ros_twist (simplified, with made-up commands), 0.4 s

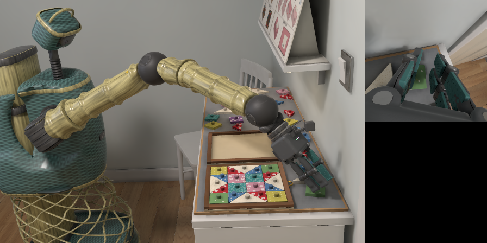R 1041 -604 58, 62 -29 -73, -42 -91 -1, 25. Base. Camera 904 -1588 629, -19 91 -37, 98 17 -9

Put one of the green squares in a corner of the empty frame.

twist: {linear: {x: -0.007, y: 0.043, z: 0.033}, angular: {x: 0.00, y: 0.00, z: 0.00}}
gripper: {position: 0.025}
cmd_vel: {linear: {x: 0.000, y: 0.000}, angular: {z: 0.000}}
